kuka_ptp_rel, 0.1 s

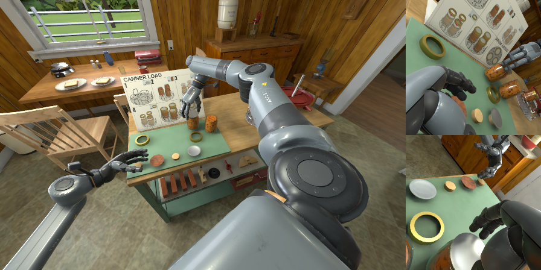R joints 82 60 -89 46 143 -87 -100, 627 -362 115, 0 0 -100, -13 99 0, 73, tips 17 2 124, 28 92 125, 6 91 124, -13 40 67. L joints 26 39 -42 87 -58 46 -164, 500 -34 105, -47 -88 -11, -85 42 32, 88, tips 17 5 123, 28 -99 124, 6 -100 125, -17 -99 121. Torso joints 608. Base. Head -37 46. Camera 115 -48 563, 55 -42 -72, -60 -80 0

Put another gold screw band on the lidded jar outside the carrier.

R: PTP_REL {A1 0.83, A2 0.92, A3 0.23, A4 1.13, A5 -0.10, A6 -0.11, A7 1.33}
R: GRIP(72.9)
L: PTP_REL {A1 -0.06, A2 0.04, A3 0.02, A4 0.09, A5 0.00, A6 -0.02, A7 0.00}
L: GRIP(88.0)
